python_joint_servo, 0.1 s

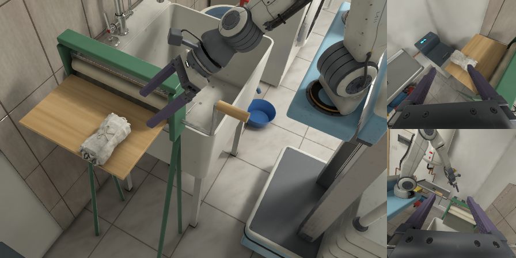R joints 19 14 110 70 110 33, 596 -65 792, -16 98 -7, 93 17 32, 80. L joints 44 2 129 92 -1 86, 616 519 630, 52 54 -66, 68 -73 -5, 80. Torso joints 780. Camera 326 887 1185, 26 -53 -81, -87 -49 3
right.servo_j([0.324, 0.238, 1.921, 1.228, 1.925, 0.576])
right.gripper.move(0.080)
left.servo_j([0.775, 0.043, 2.252, 1.597, -0.016, 1.495])
left.gripper.move(0.080)
torso.move(0.780)

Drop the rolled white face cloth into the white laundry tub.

right.servo_j([0.323, 0.239, 1.921, 1.228, 1.925, 0.576])
left.servo_j([0.697, 0.091, 2.228, 1.369, -0.129, 1.823])
